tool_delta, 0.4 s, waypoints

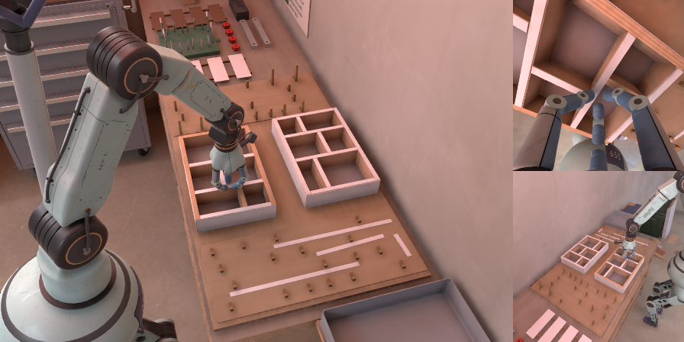R -80 990 911, 0 100 3, 24 3 -97, 15, tips 0 -15 146, 14 8 147, -13 8 147. Base. Camera 1079, 0 72 70, 100 0 0

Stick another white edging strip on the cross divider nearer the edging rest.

R501547492499500500499t500501500i500499500m501499500 B500500500
